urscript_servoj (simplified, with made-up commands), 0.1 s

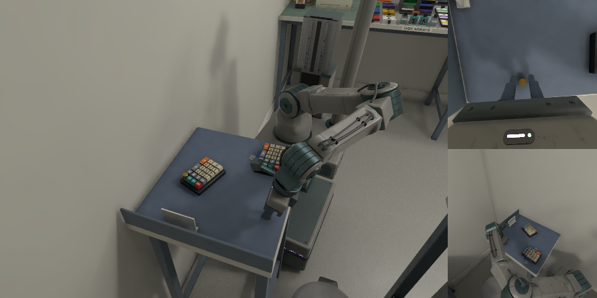R joints -65 62 -88 91 47 79 59, 577 105 880, 3 -30 -95, -99 -15 1, 26. Torso joints 363. Base. Camera 1063 278 1563, -63 -40 -66, -50 86 -4
servoj([-1.1291, 1.0819, -1.5277, 1.5821, 0.8141, 1.3724, 1.0226])
rq_move(195)
set_torso([0.363])
set_base([0.000, 0.000, 0.0000])

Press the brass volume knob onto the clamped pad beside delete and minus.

servoj([-1.1318, 1.0814, -1.5283, 1.5865, 0.8161, 1.3683, 1.0208])
set_base([0.000, 0.000, 0.0003])
